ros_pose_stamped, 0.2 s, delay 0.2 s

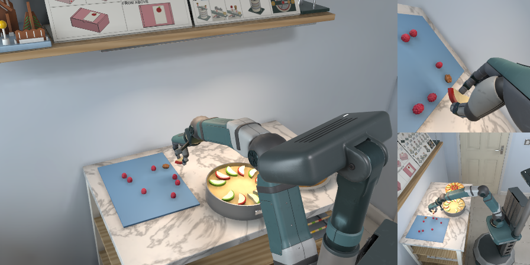R 670 -203 94, 7 -13 -99, 97 -21 10, 10, tips 15 29 124, 15 65 125, 7 43 68. Base. Camera -200 635 894, 59 -63 -50, -72 -69 1
pose: {position: {x: 0.6695, y: -0.2026, z: 0.0938}, orientation: {x: 0.777, y: 0.625, z: -0.010, w: 0.072}}
gripper: {position: 0.0104}
thumb: {thumb_x: 0.0151, thumb_y: 0.0287, thumb_z: 0.1241}
index: {index_x: 0.0155, index_y: 0.0649, index_z: 0.1253}
middle: {middle_x: 0.0067, middle_y: 0.0433, middle_z: 0.0685}
base: {forward: 0.0000, left: 0.0000, turn_left: 0.000}

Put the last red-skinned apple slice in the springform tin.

pose: {position: {x: 0.5540, y: -0.2020, z: 0.1016}, orientation: {x: 0.856, y: 0.512, z: 0.056, w: 0.032}}
gripper: {position: 0.0000}
thumb: {thumb_x: 0.0151, thumb_y: 0.0319, thumb_z: 0.1236}
index: {index_x: 0.0152, index_y: 0.0612, index_z: 0.1245}
middle: {middle_x: 0.0065, middle_y: 0.0434, middle_z: 0.0693}
base: {forward: 0.0001, left: 0.0000, turn_left: 0.000}
